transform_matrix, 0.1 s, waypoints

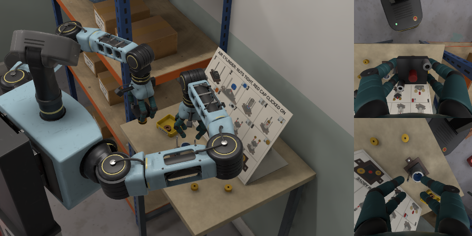R 452 -133 162, 1 1 -100, -63 78 0, 31, tips 19 -24 131, 19 23 130, -19 23 130, -19 -23 130. L 382 29 194, -2 1 -100, 25 97 0, 52, tips 19 33 131, 19 -35 131, -19 -34 131, -19 34 131. Base. Camera -340 -859 1255, 51 51 -69, 71 -70 1
right matrix: -0.778 -0.628 0.014 0.452 -0.628 0.778 0.012 -0.133 -0.018 0.001 -1.000 0.162; gripper: 0.031; thumb: 0.019 -0.024 0.131; index: 0.019 0.023 0.130; middle: -0.019 0.023 0.130; ring: -0.019 -0.023 0.130
left matrix: -0.967 0.253 -0.015 0.382 0.253 0.967 0.007 0.029 0.016 0.003 -1.000 0.194; gripper: 0.052; thumb: 0.019 0.033 0.131; index: 0.019 -0.035 0.131; middle: -0.019 -0.034 0.131; ring: -0.019 0.034 0.131
base: 0.000 0.000 0.000

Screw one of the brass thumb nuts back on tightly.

right matrix: -0.621 -0.783 0.020 0.459 -0.783 0.622 0.030 -0.183 -0.036 0.002 -0.999 0.152; gripper: 0.034; thumb: 0.019 -0.026 0.131; index: 0.019 0.026 0.131; middle: -0.019 0.026 0.131; ring: -0.019 -0.025 0.131
left matrix: -0.967 0.253 -0.004 0.410 0.253 0.967 0.000 -0.027 0.004 -0.001 -1.000 0.194; gripper: 0.037; thumb: 0.019 0.018 0.128; index: 0.019 -0.010 0.125; middle: -0.019 -0.010 0.124; ring: -0.019 0.010 0.125
